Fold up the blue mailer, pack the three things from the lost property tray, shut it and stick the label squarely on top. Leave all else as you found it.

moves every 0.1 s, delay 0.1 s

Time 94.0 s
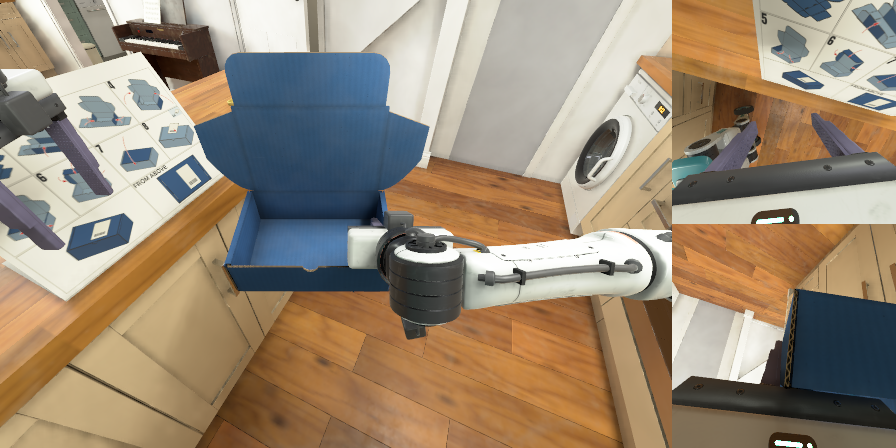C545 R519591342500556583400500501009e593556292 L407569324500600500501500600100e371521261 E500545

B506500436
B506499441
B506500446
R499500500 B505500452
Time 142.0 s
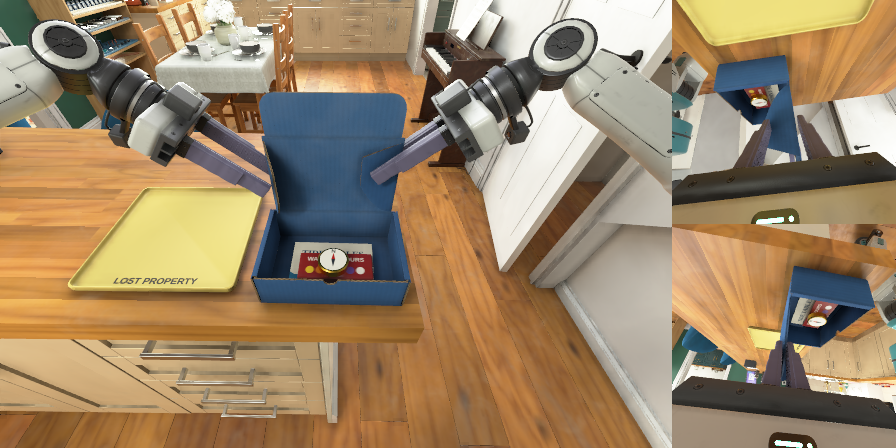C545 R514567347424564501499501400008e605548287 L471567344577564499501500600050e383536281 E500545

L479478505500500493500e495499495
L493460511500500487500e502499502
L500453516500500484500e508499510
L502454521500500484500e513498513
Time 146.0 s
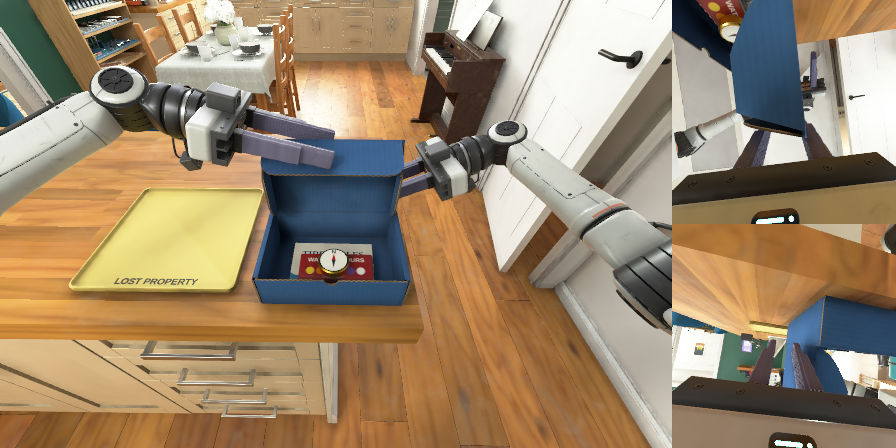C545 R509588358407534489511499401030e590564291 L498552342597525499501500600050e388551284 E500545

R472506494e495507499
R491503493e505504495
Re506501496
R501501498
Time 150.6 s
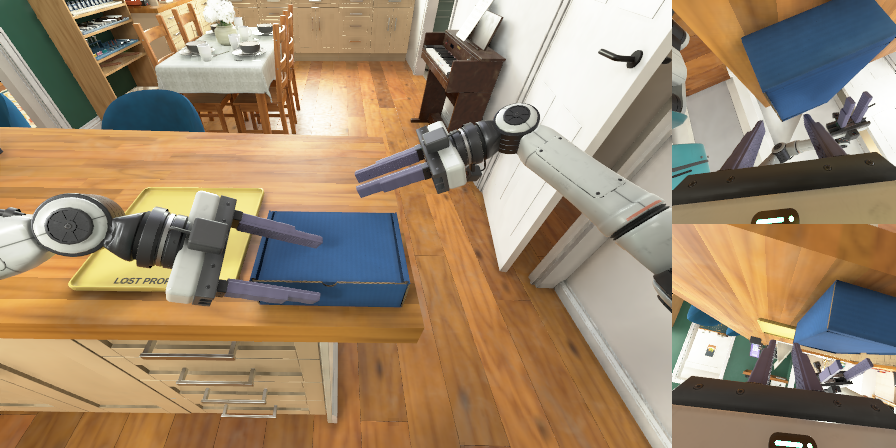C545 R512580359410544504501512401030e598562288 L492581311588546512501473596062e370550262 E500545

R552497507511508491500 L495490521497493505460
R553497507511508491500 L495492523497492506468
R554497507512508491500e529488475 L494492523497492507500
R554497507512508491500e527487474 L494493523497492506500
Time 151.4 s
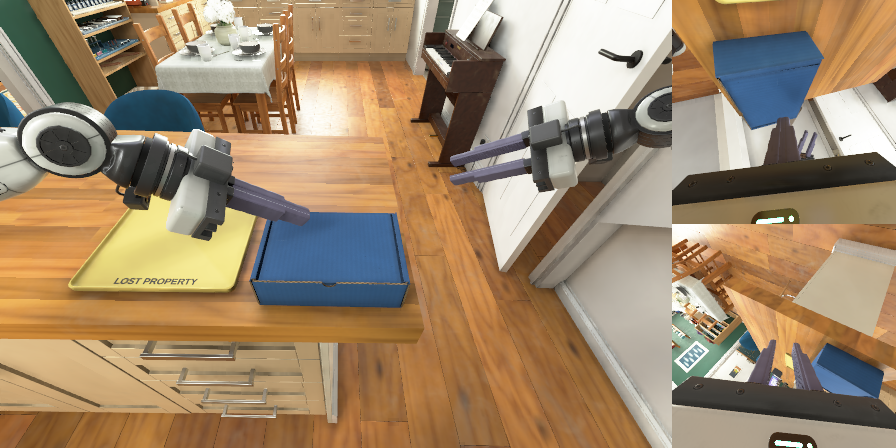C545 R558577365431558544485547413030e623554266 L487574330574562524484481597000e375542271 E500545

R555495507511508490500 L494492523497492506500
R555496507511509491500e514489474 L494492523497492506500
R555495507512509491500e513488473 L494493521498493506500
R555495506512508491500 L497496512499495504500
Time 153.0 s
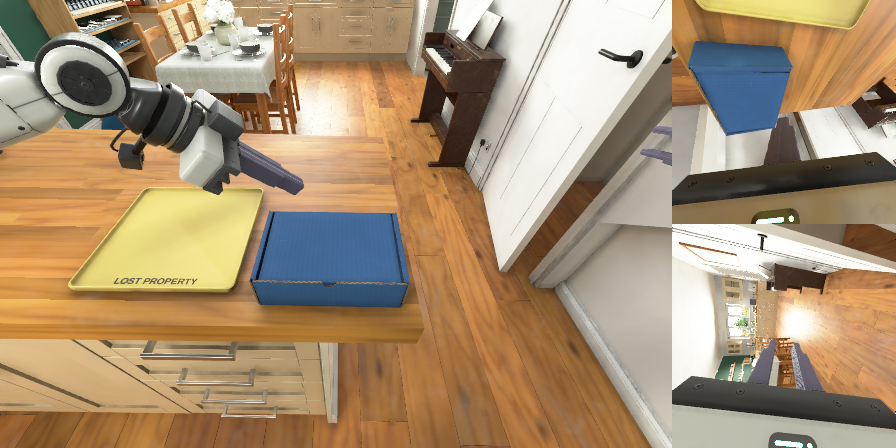C545 R655566375496526596498596474030e635545237 L484570342562572531472483595000e381536279 E500545

R511498501
R500500500500501499500
hold
hold
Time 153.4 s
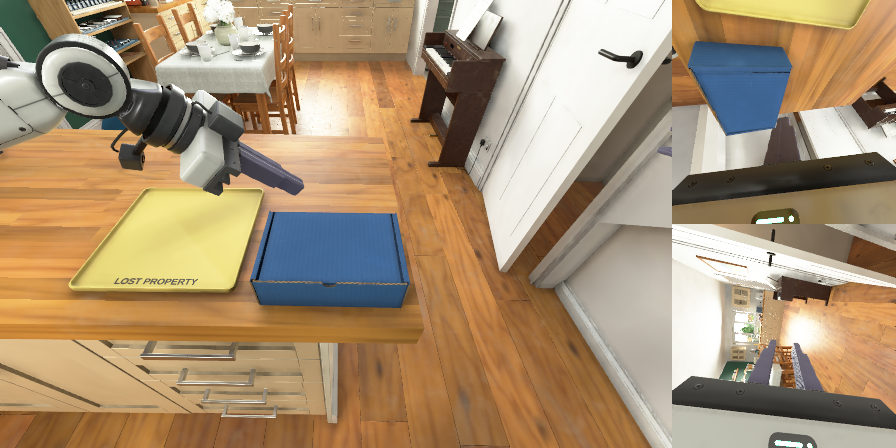C545 R660566375501522597500597478030e635547238 L484570342562572531472483595000e381536279 E500545

hold
B499500504
B496500511
B493500519
B491500526
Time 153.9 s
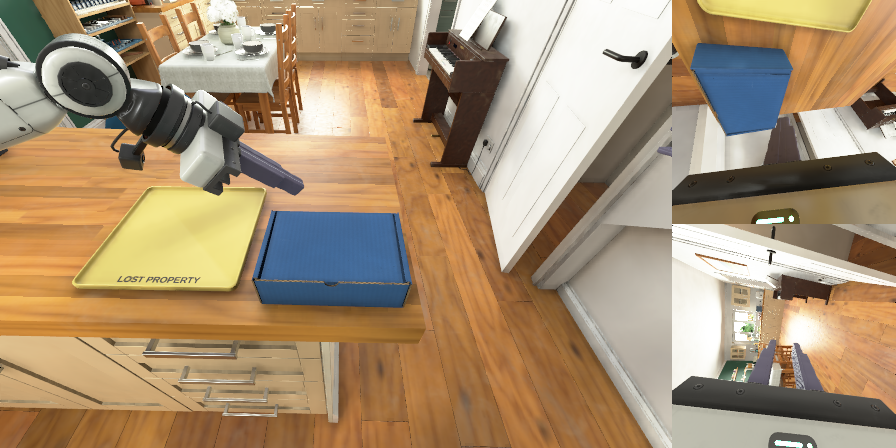C545 R660566375501523597500597477030e634547238 L483570342562572531472483595000e381536279 E500545

R499499501 L499499500 B489500533
L499500500 B486499540
B483499547
R500500499 B481499554
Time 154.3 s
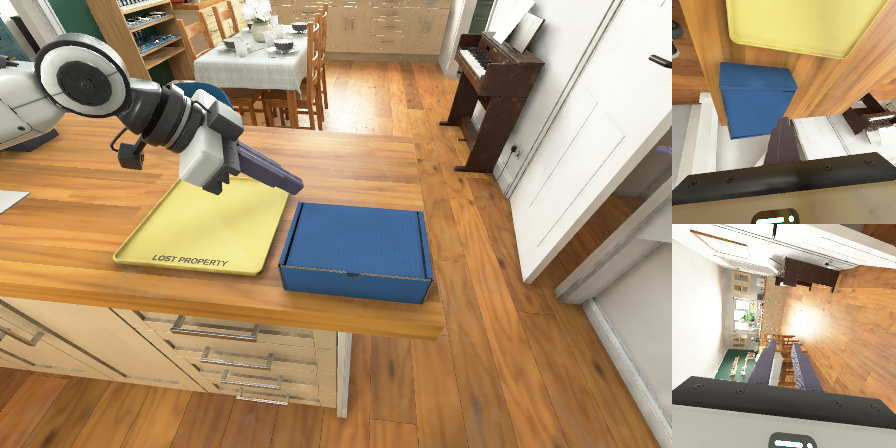C545 R660566375501523597500597477030e634547238 L483570342562572531472483595000e381536279 E500545

R499500500 B480499560
R499500501500499500500 L499500500 B479499565
L499500500 B477499569
B475498573
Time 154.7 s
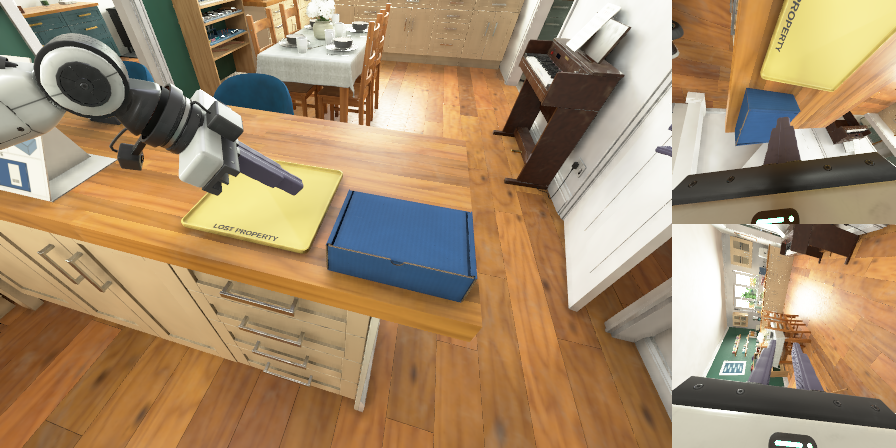C545 R660566375500523597500597477030e634547239 L483570342562572531472483595000e381536279 E500545

R499499499 B473498576
B473498579
R500500500 B472498581
B472498583
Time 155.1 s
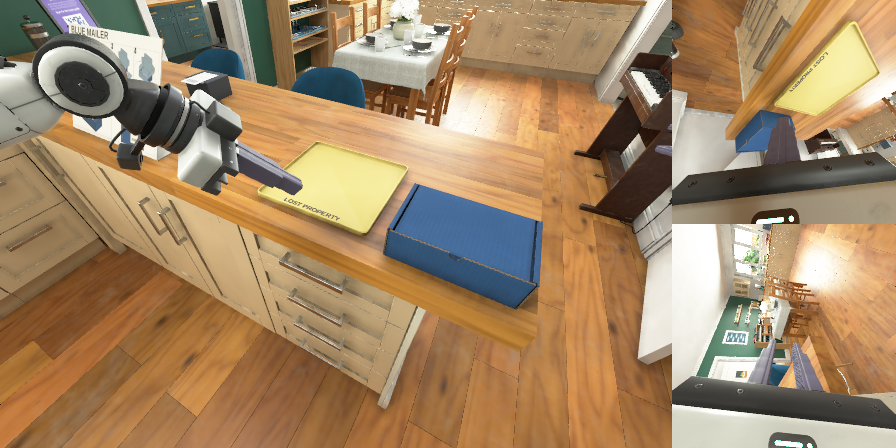C545 R660566375500523597500597477030e634547239 L483570342562572531472483594000e381536279 E500545

R500500500 B472498583
B472498583
L500500500 B472498582
B473498580
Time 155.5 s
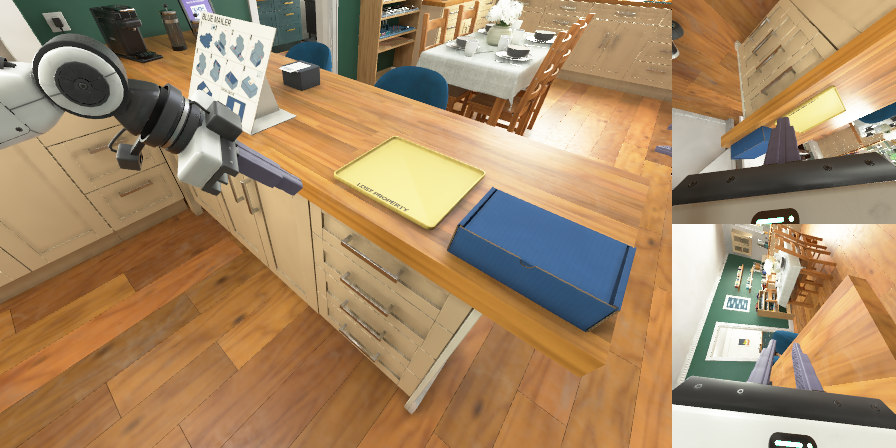C545 R660566376500523597500597477030e634548239 L483570342562572531472483594000e381536278 E500545

B473498578
B474498575
B476498571
R501500499 B478498567
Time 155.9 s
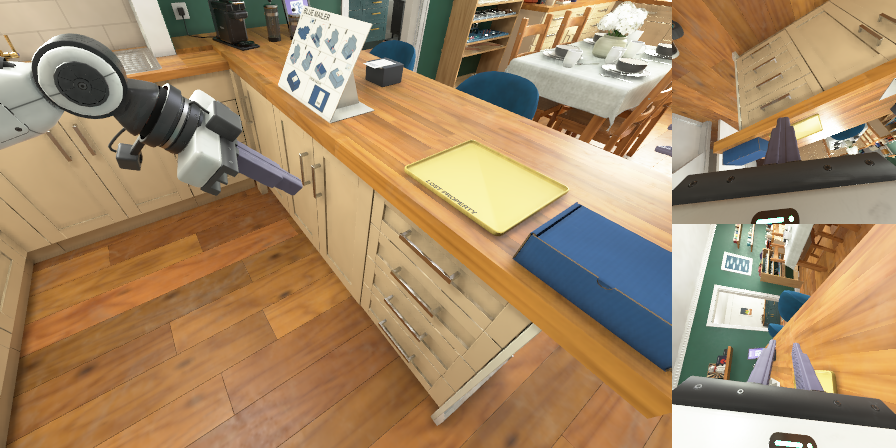C545 R660566376500523597500597477030e634548239 L483570342562572531472483594000e381536278 E500545

B479499562
B480499556
L501500500 B483499550
R501500499 B485499544
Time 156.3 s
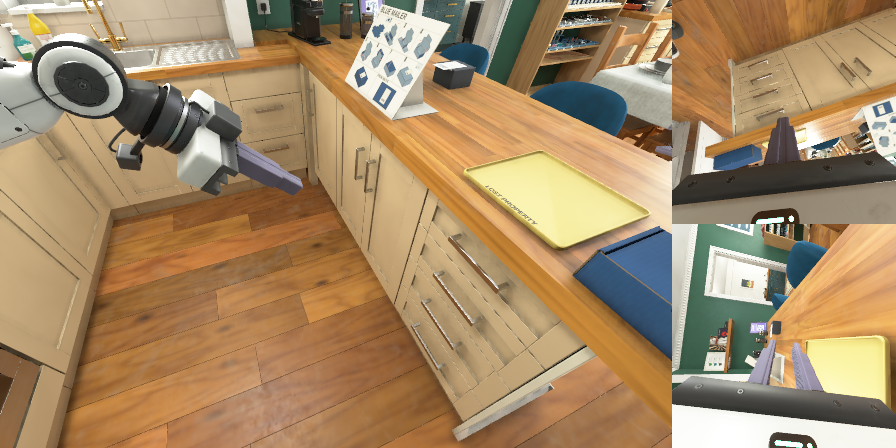C545 R660566375500523597500597477030e635547239 L483570342562572531472483594000e381536278 E500545

B488500537
B490500530
B492500523
R501501500 B495500515
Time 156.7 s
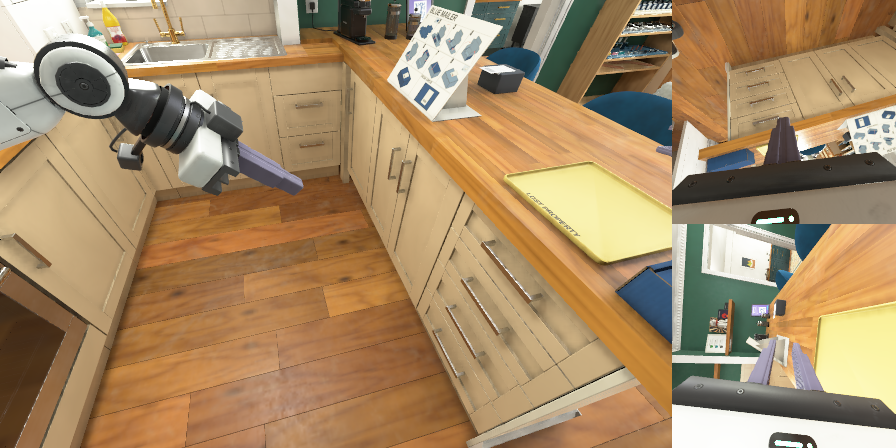C545 R660565375500522597500597478030e635547239 L483570342562572531472483594000e381536279 E500545

R502501499500501500500 L502500500 B498500507
B502500502
B507500500
B514500500
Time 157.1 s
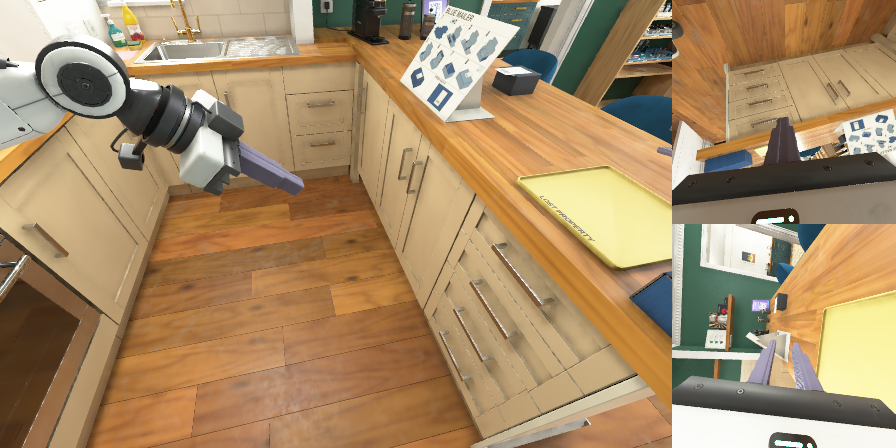C545 R660566375501522597500597478030e635547239 L484570342562572531472483594000e381536279 E500545

R500500501 B521500500
B528500500
B534500500
B540500500
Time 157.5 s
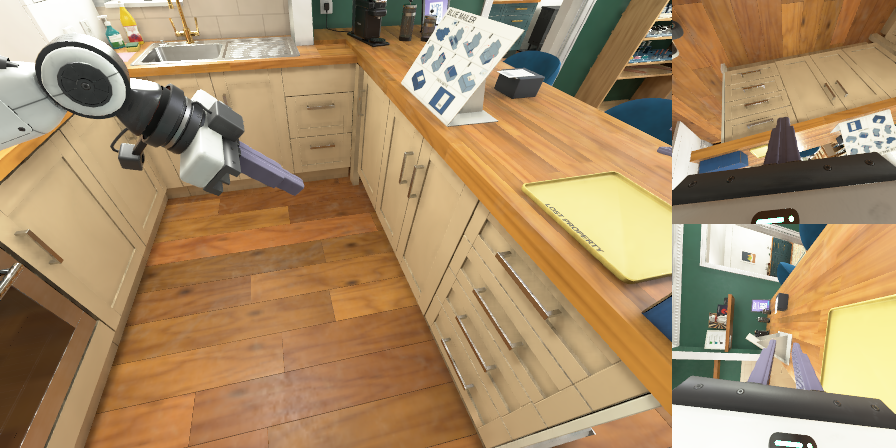C545 R660565375501522597500597478030e635547239 L484570342562572531472483594000e381536279 E500545

B545500500
B551500500
B555500500
B559500500
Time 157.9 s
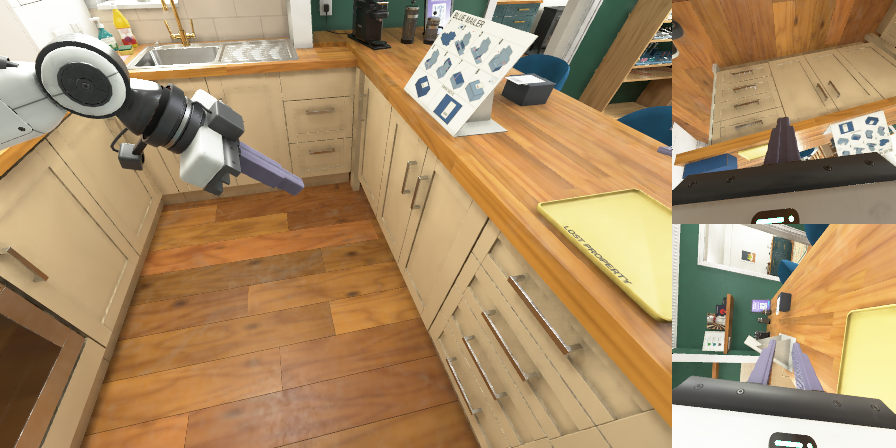C545 R660565375501522597500597478030e635547239 L484570342562572531472483594000e381536279 E500545

B563500500
B566500500
B569500500
B570500500
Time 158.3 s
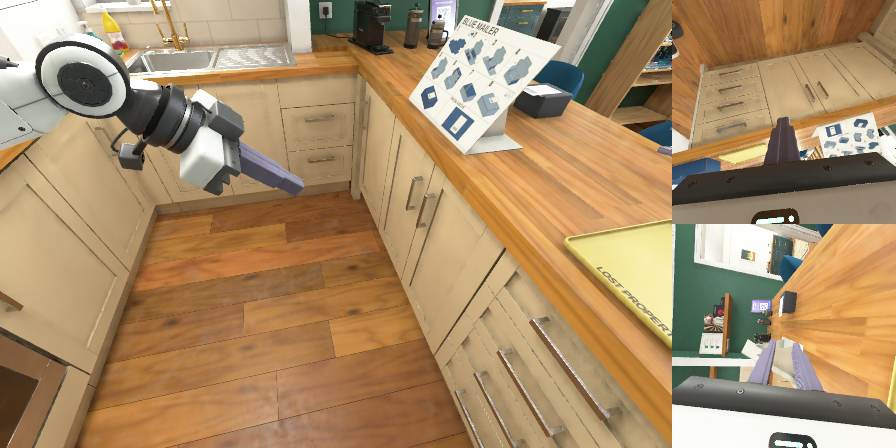C545 R660565375501522597500597478030e635547239 L484570342562572531472483594000e381536279 E500545

B572500500
B572500500
B572500500
B571500500
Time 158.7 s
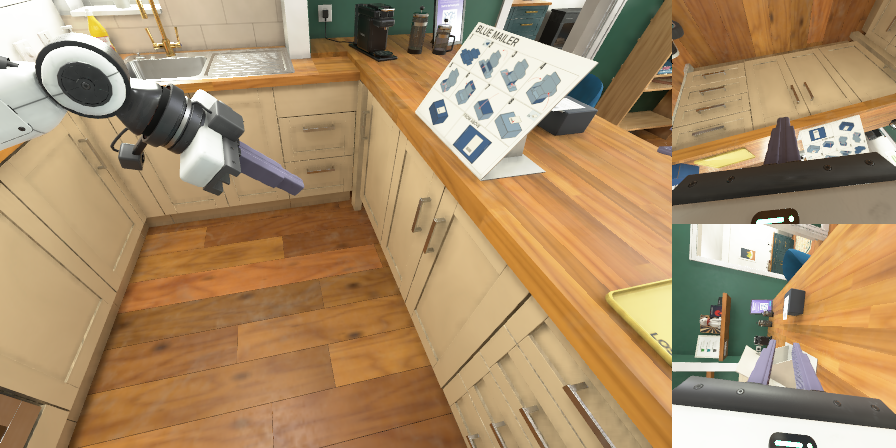C545 R660566375501523597500597477030e635547238 L484570342562572531472483595000e381536279 E500545

B570500500
B568500500
B566500500
B562500500
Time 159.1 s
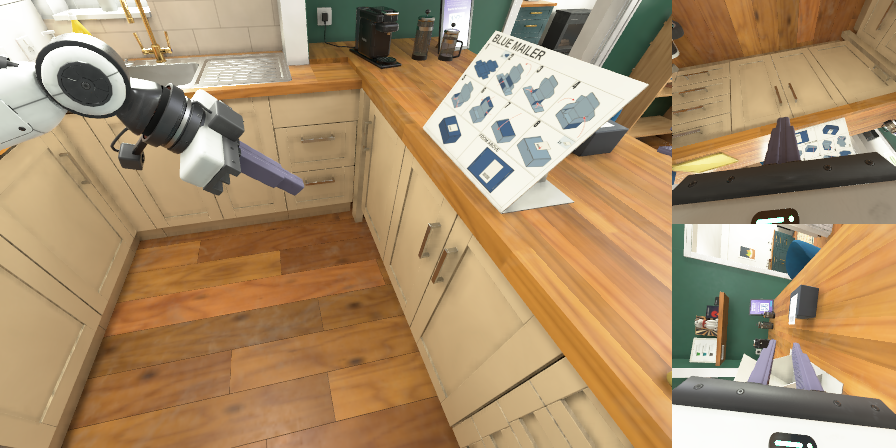C545 R660566375501523597500597477030e635547238 L484570342562572531472483595000e381536279 E500545

B558500500
B554500500
B550500500
B544500500
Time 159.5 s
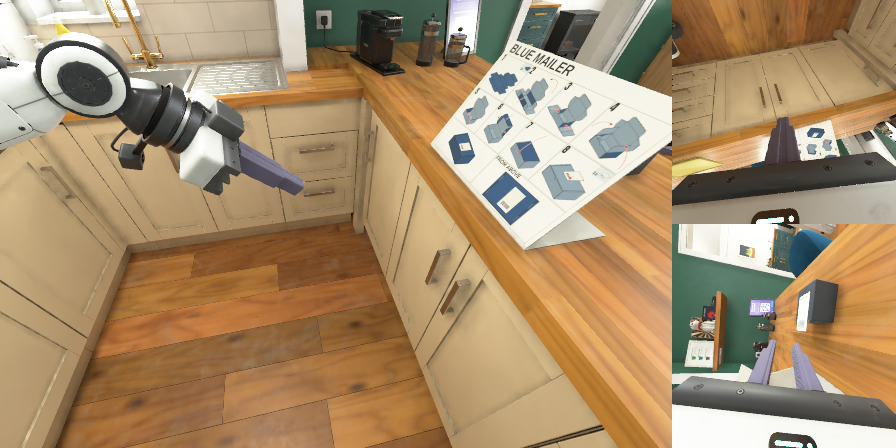C545 R660566375501523597500597477030e635547238 L484570342562572531472483595000e381536279 E500545

B538500500
B532500500
B526500500
B520500501
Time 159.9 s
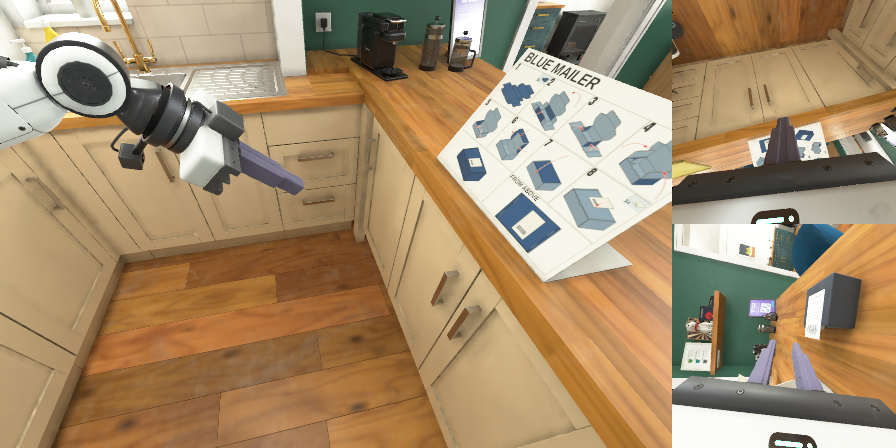C545 R660566375501523597500597477030e635547238 L484570342562572531472483595000e381536279 E500545

B513500501
B506500500
hold
hold
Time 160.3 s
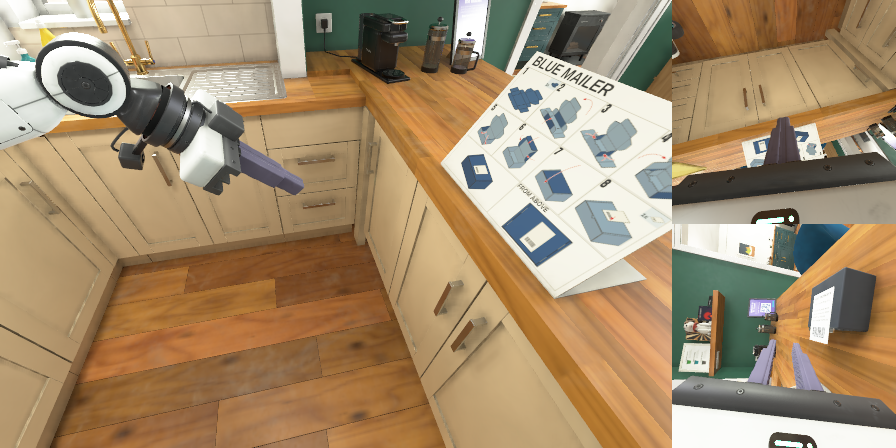C545 R660566375501523597500597477030e635547238 L484570342562572531472483595000e381536279 E500545

hold
hold
R501519497500501500500
R501538493e497522495
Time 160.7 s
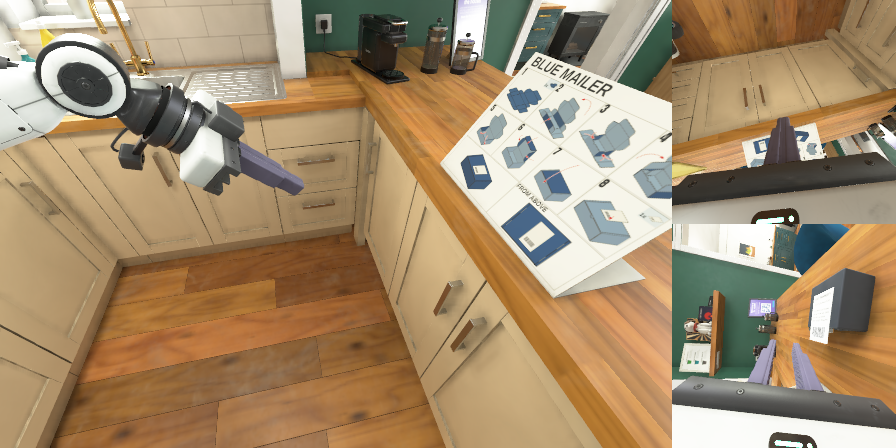C545 R660566375501523597500597477030e635547238 L484570342562572531472483595000e381536279 E500545

R501547491500502500500e494535493
R503544492e490539494
R502531499500502500500e490533504
R501519509e490523512
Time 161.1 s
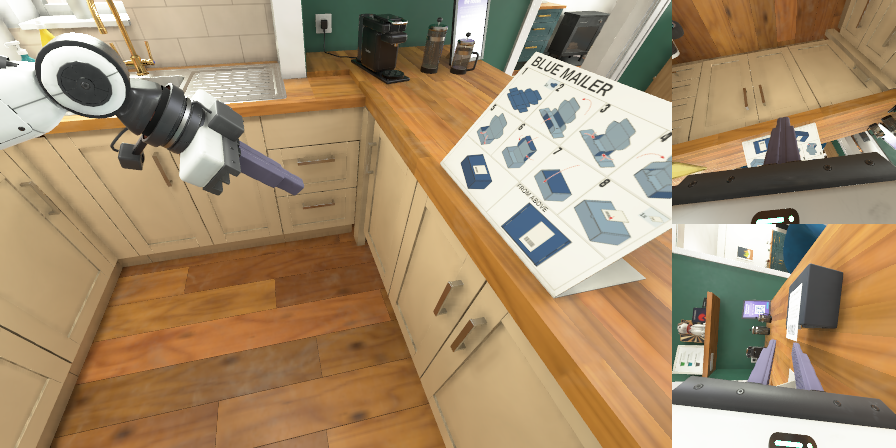C545 R661583372503522597500597478030e632560236 L484570342562572531472483595000e381536279 E500545

R500508520
R501503528
R501500530
R501500527
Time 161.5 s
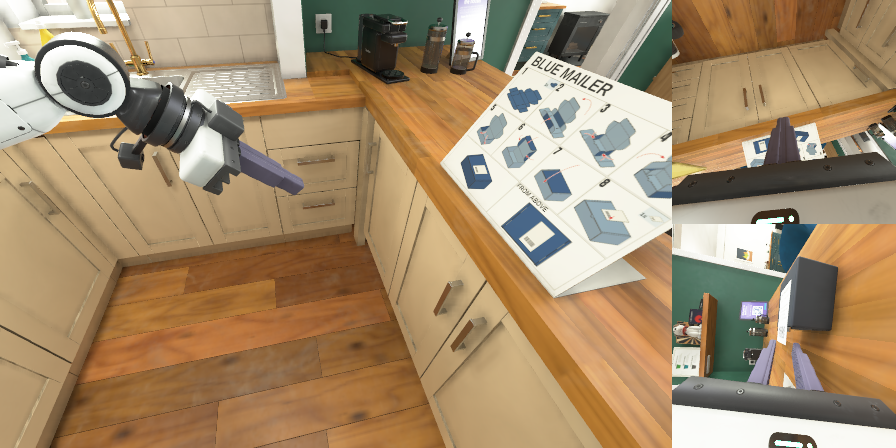C545 R661588379504522597499597478030e627567246 L484569342562572531472483594000e381536279 E500545

R501499519
R500500512500500500500
hold
hold
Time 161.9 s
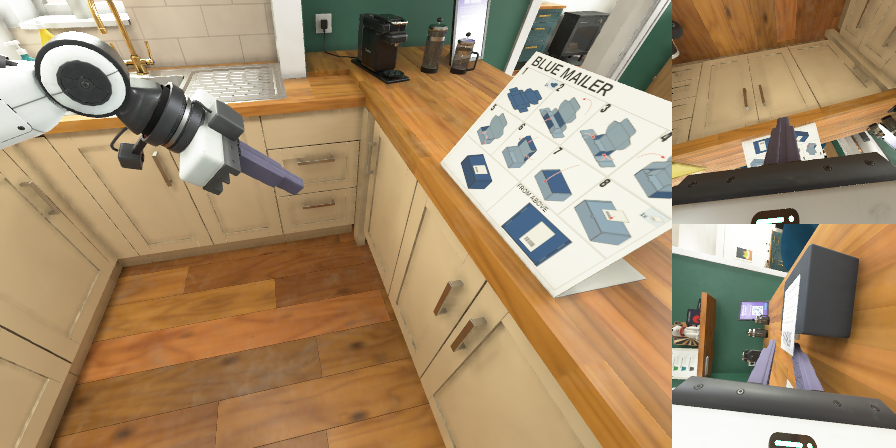C545 R662588388504522597499597478030e622568257 L484569342562572531472483594000e381536279 E500545

hold
R500500500
R500500500500500500470
hold
hold
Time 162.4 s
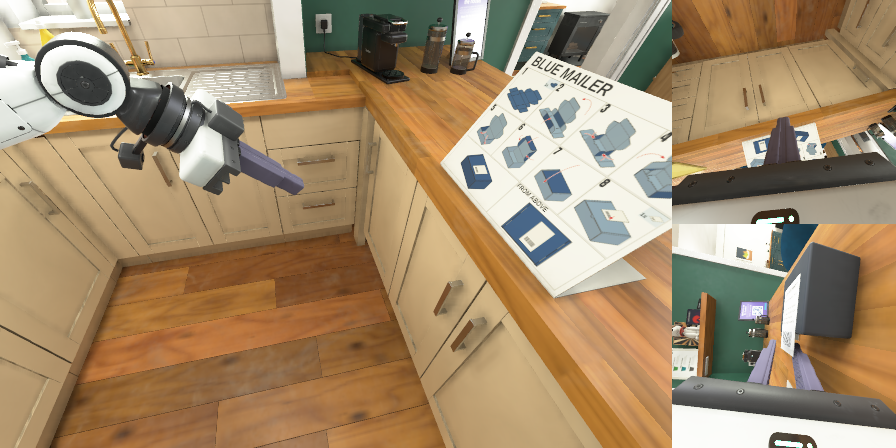C545 R662588389504522597499597478030e622568257 L484569342562572531472483595000e381536279 E500545

hold
hold
hold
hold
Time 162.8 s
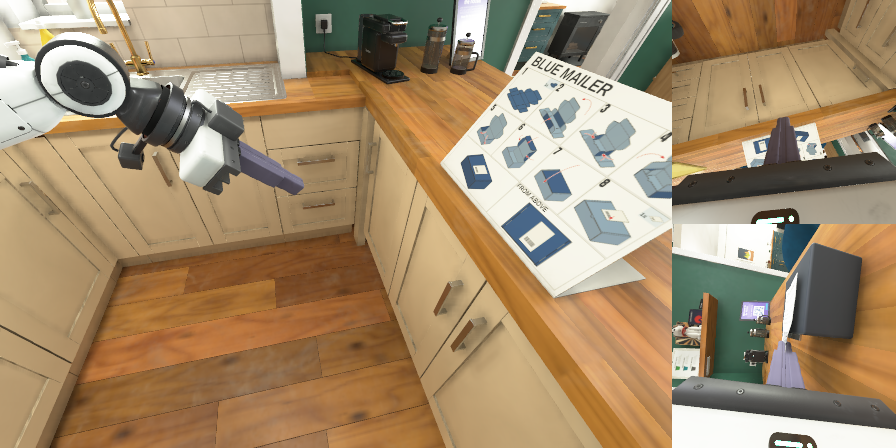C545 R662587389504521598499598479000e622568257 L484569342562572531472483595000e381536279 E500545

hold
R500503500
R498500500
R494496499
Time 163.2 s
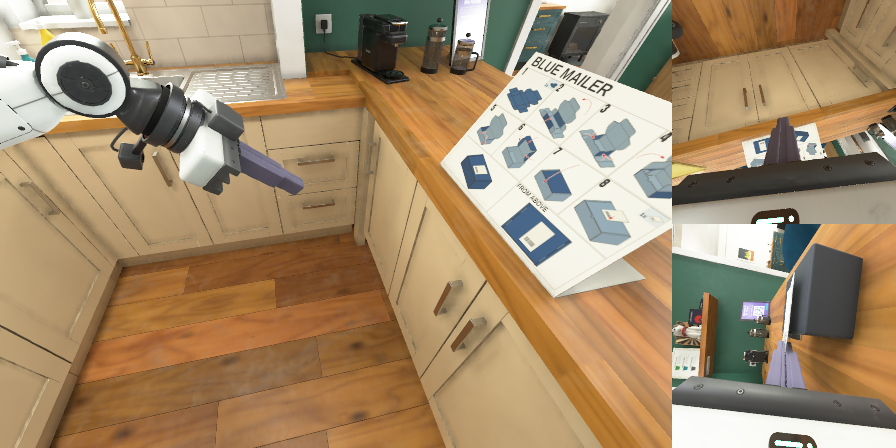C545 R662587389504521598500598479000e622568257 L484569342562572531472483595000e381536279 E500545

R488489498
R484481497
R481473496
R482468494e517469482
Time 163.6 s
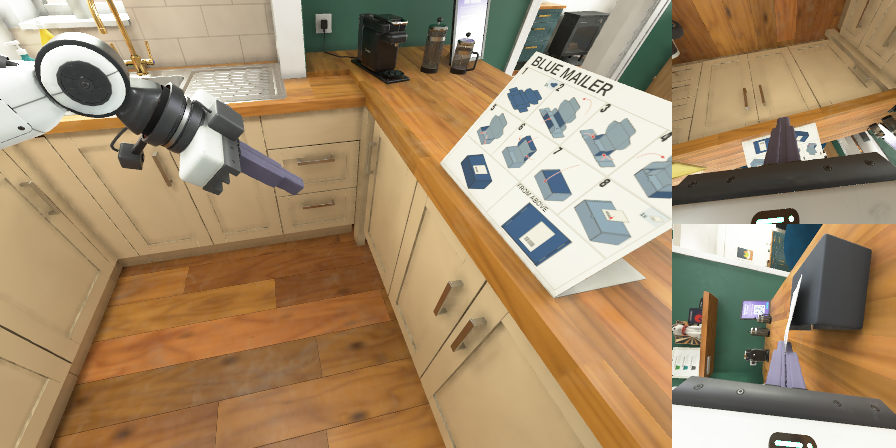C545 R657583388504522597499597478000e626565253 L484569342562572531472483595000e381536279 E500545

R495467490e514470484
R509469485
R517476481
R521482478
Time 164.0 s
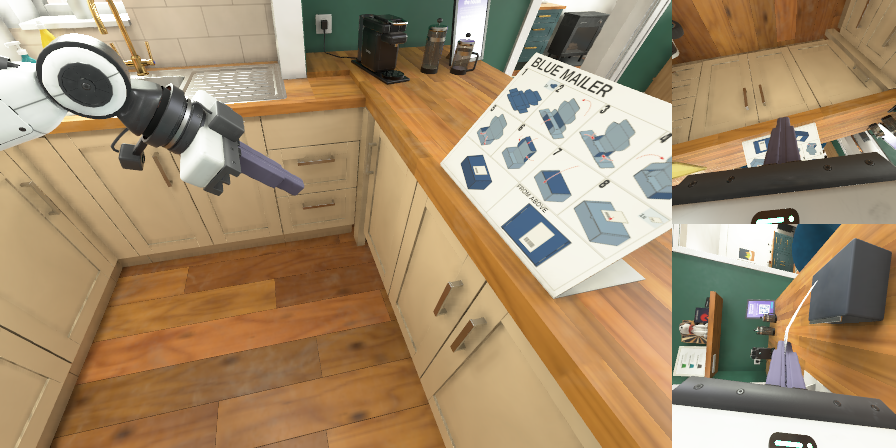C545 R655569383504522597499597478000e632554245 L484570342562572531472483595000e381536279 E500545

R524486476
R524489477
R515494486
R505498495
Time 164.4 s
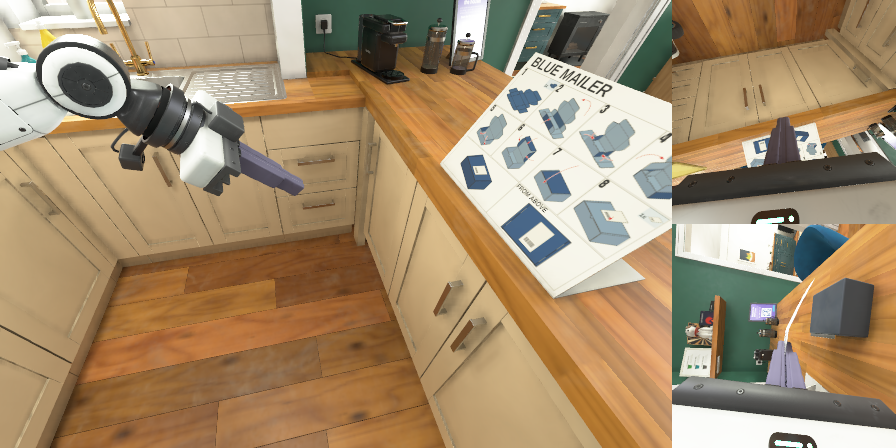C545 R665563373504522597499597478000e634549238 L484570342562572531472483595000e381536279 E500545

hold
hold
B499500500
B496500500
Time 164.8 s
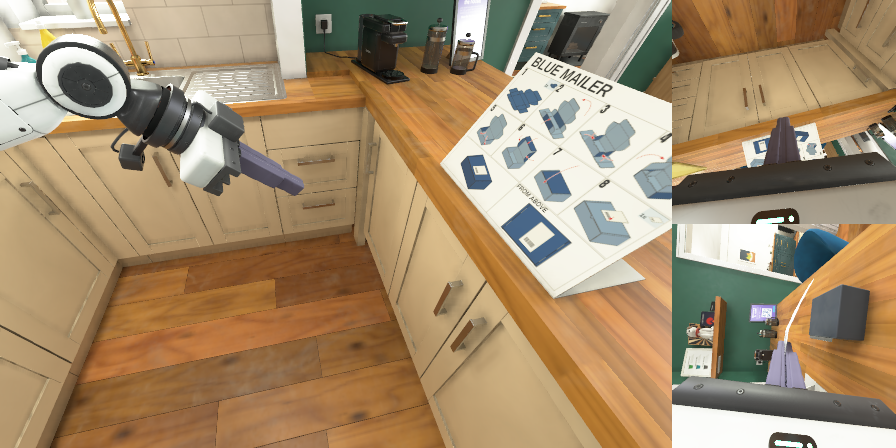C545 R666562372504522597499597478000e635549237 L484570342562572531472483595000e381536279 E500545

B490500500
B483500500
B476500500
B470500500
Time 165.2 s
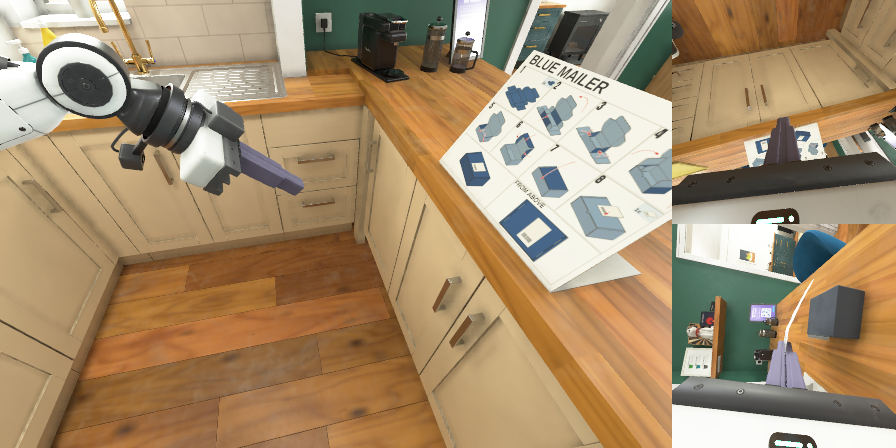C545 R666562372504523597499597477000e635549237 L484570342562572531472483595000e381536279 E500545

B464500500
B457500500
B452500500
B447500500
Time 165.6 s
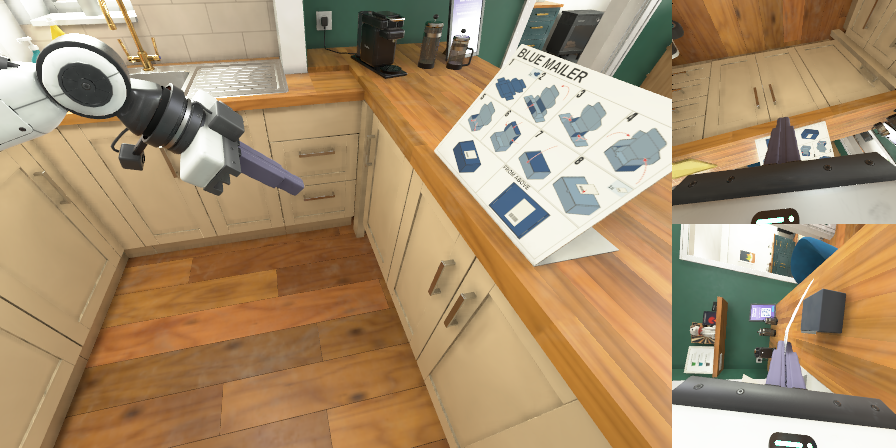C545 R666562372504523597499597477000e635549237 L484570342562572531472483595000e381536279 E500545

B443500500
B438500500
B435500500
B432500500
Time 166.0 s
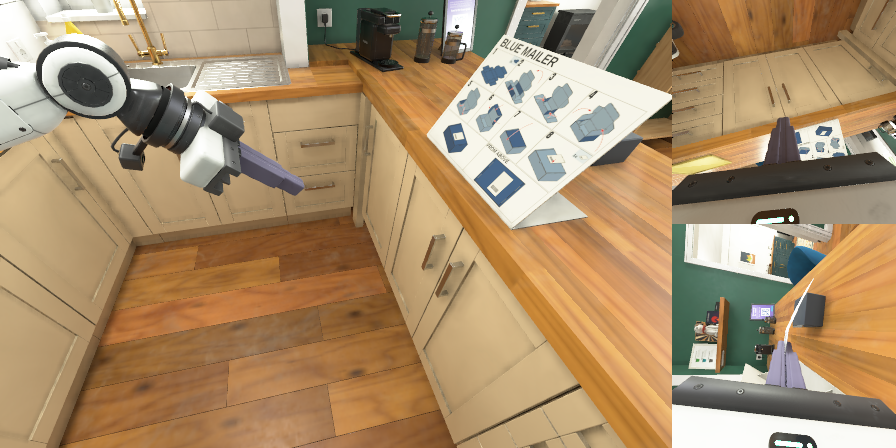C545 R666562372504522597499597478000e635549237 L484570342562572531472483595000e381536279 E500545

B431500500
B429500500
B428500501
B428500501
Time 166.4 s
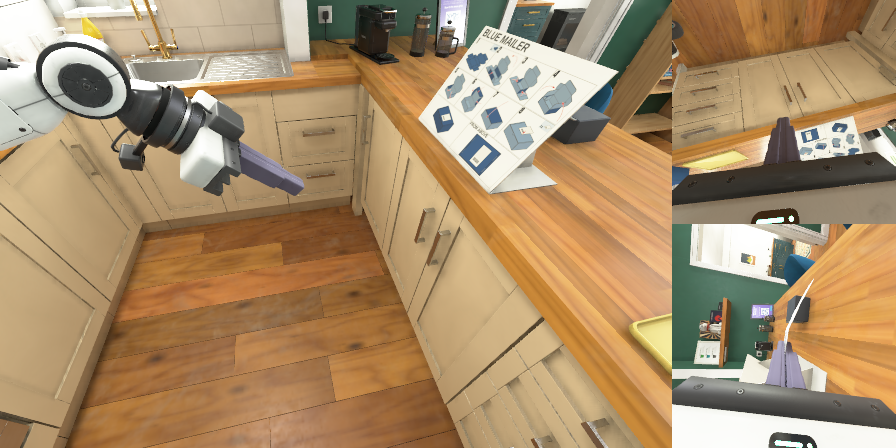C545 R666562372504522597499597478000e635549237 L484570342562572531472483595000e381536279 E500545

B429500500
B430500500
B432500500
B435500500
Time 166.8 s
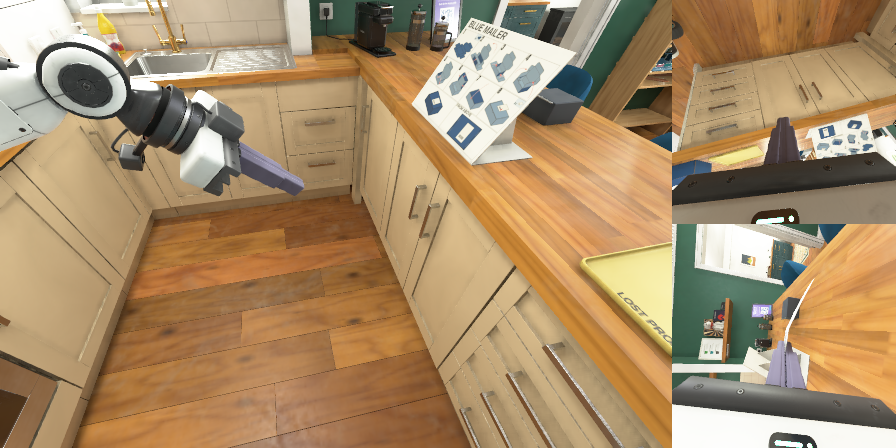C545 R666562372504522597499597478000e635549237 L484570342562572531472483595000e381536279 E500545

B438500500
B442500500
B446500500
B451500500
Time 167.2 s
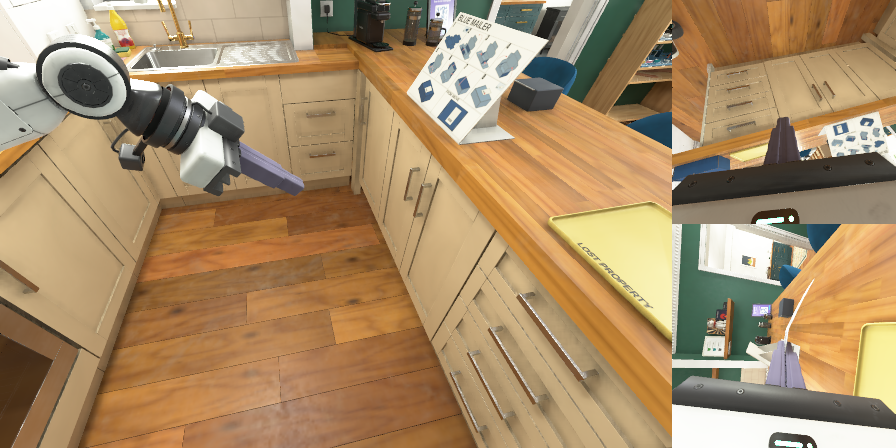C545 R666562372504522597499597478000e635549237 L484570342562572531472483594000e381536279 E500545

R500500501 B457500500
B463500500
B469500500
B475500500
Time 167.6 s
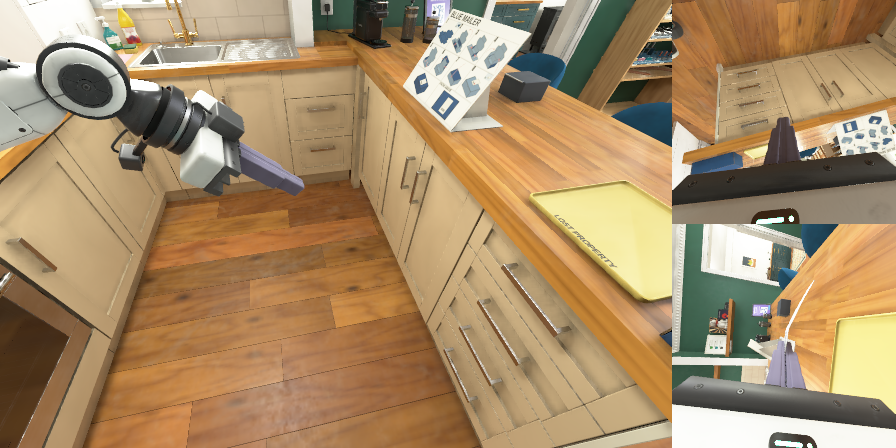C545 R666562372504522597499597478000e635549237 L484570342562572531472483594000e381536279 E500545

B482500500
B489500500
hold
B500500496
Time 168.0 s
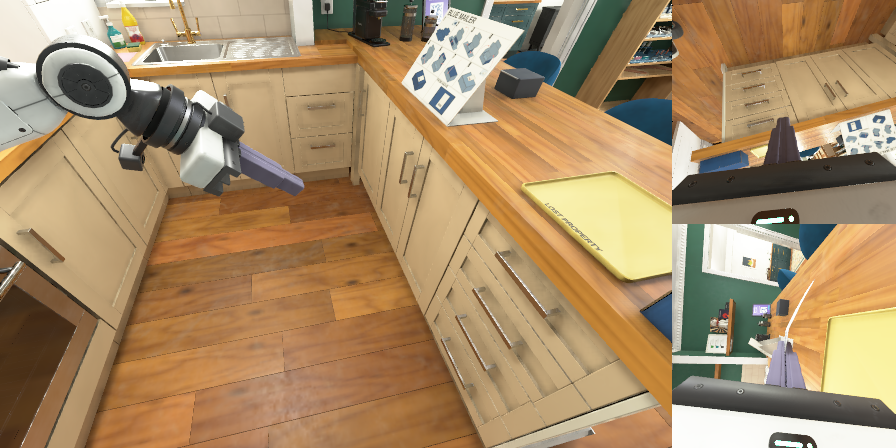C545 R666562372504522597499597478000e635549237 L484570342562572531472483594000e381536279 E500545

B503500490
B505500482
B508500474
R501501499 L501500500 B510500466
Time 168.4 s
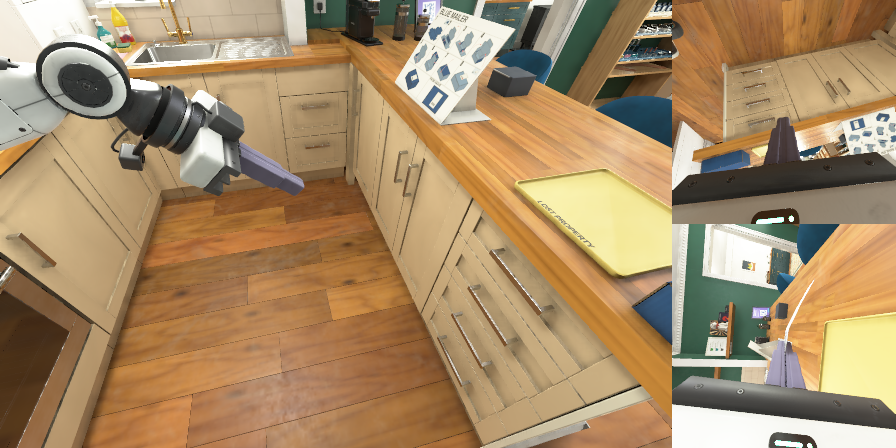C545 R666562372504522597499597478000e635549237 L484570342562572531472483594000e381536279 E500545

B512499460
R501500499 L501500500 B514499454
B516499447
R501500500 B518499441
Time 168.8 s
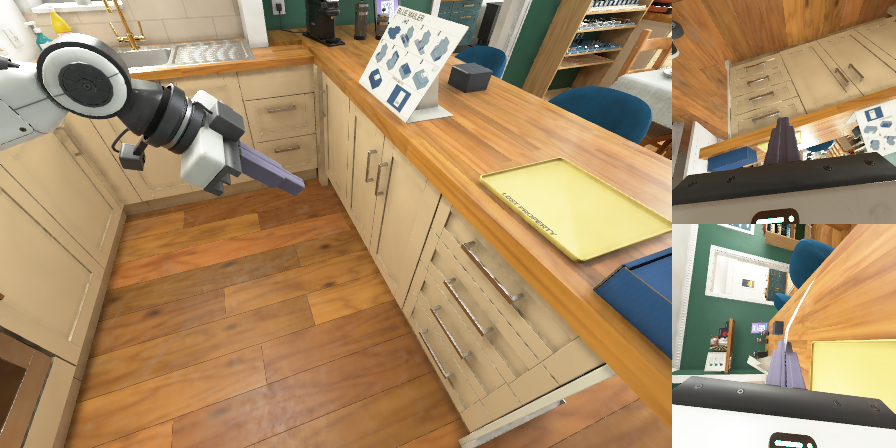C545 R666562372504522597499597478000e635548237 L484570342562572531472483595000e381536279 E500545

B520499436
L501500500 B521499432
R501500500 B522499428
L501500500 B523498424
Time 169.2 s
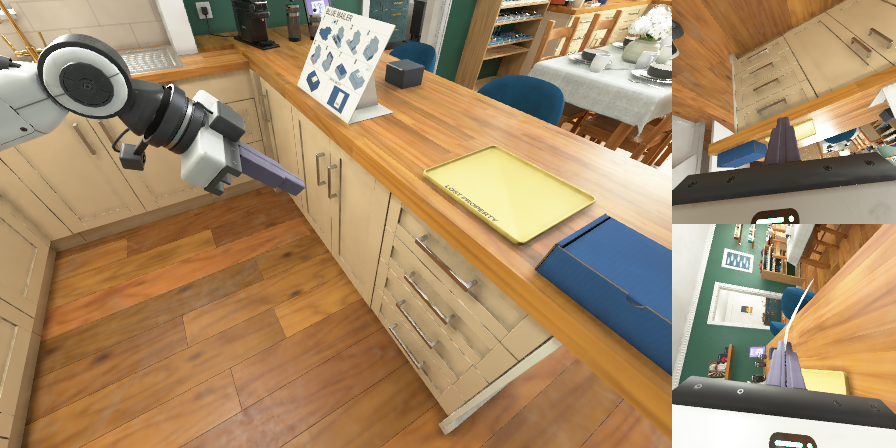C545 R666562372504522597499597478000e635548237 L484570342562572531472483595000e381536279 E500545

B524498421
B525498419
B525498418
R500500499500501500500 B525498417
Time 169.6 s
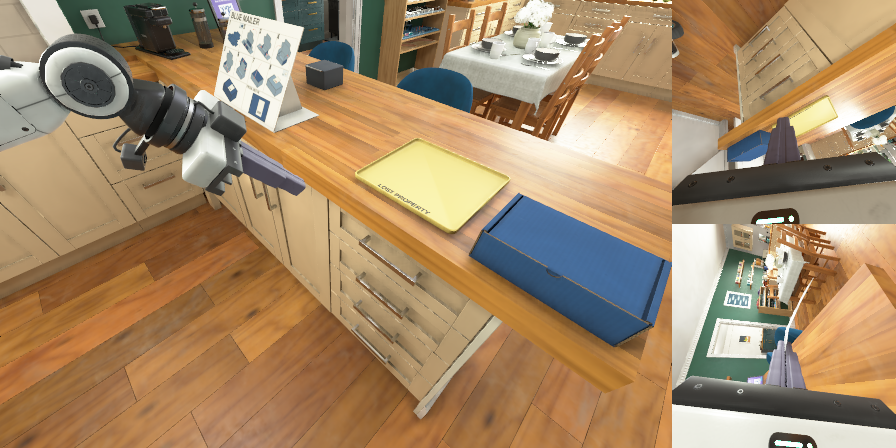C545 R667562371504522597499597478000e635549237 L484570342562572531472483595000e381536279 E500545

B525498416
B526498417
B525498419
B524498421
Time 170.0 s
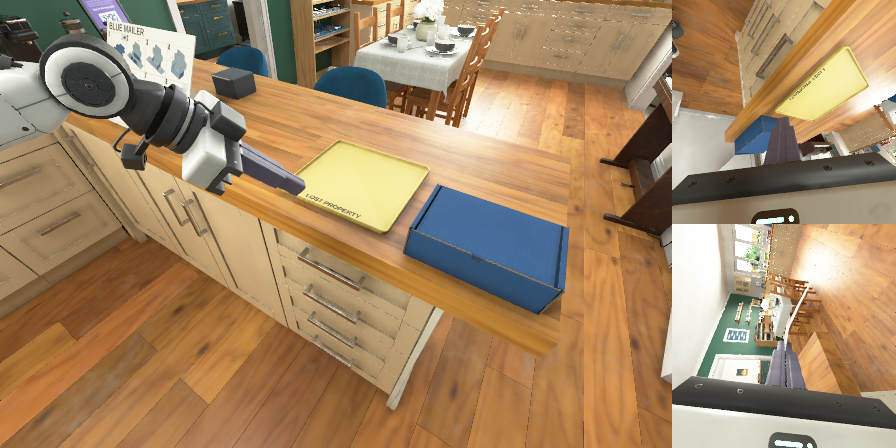C545 R667562371504522597499597478000e635548236 L484570342562572531472483595000e381536279 E500545

R500500500 B523499424
B522499427
B521499431
B520499436
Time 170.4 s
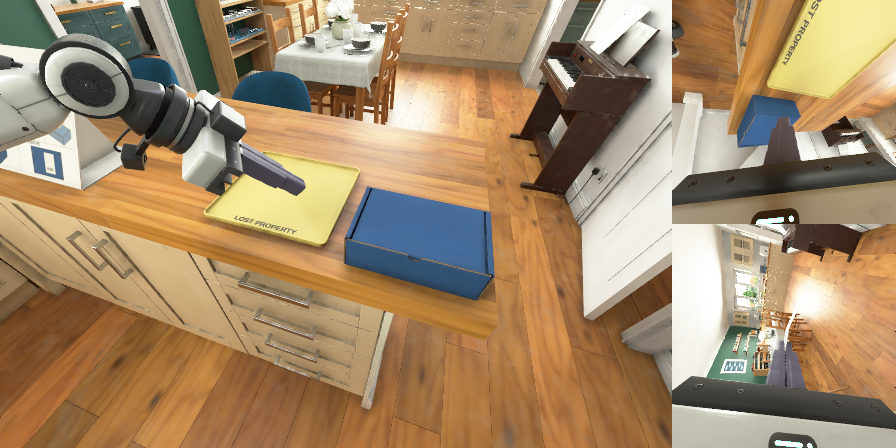C545 R666562371504522597499597478000e635548236 L484570342562572531472483595000e381536279 E500545

R500500500 B518499441
B516499447
B514499453
R500500501 L499500500 B513499459
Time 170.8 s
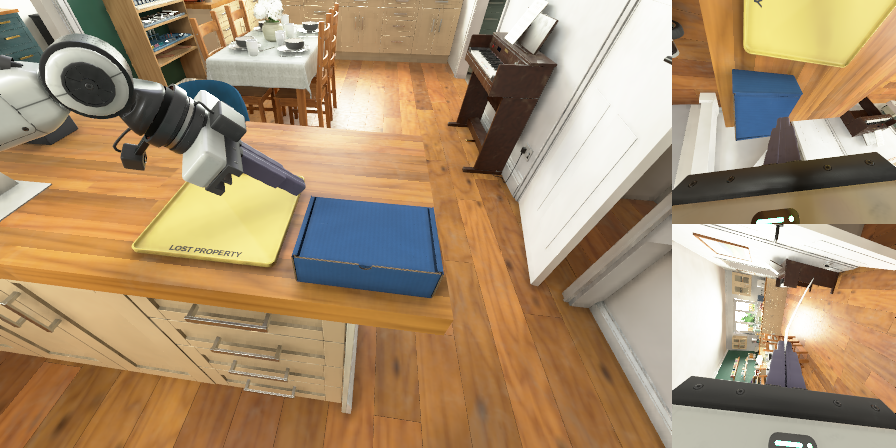C545 R666562371504522597499597478000e635548236 L484570342562572531472483595000e381536279 E500545

R499500501 B511500466
L499500500 B508500474
R499500500 B505500481
L499499499 B503500488
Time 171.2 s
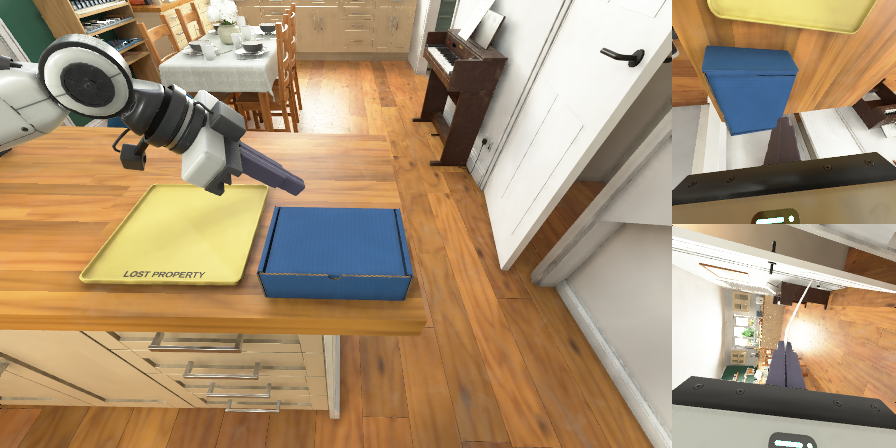C545 R666562372504522597499597478000e635548236 L484570342562572531472483595000e381536279 E500545

R499500501
R499500501500499500500 L499500500
hold
hold
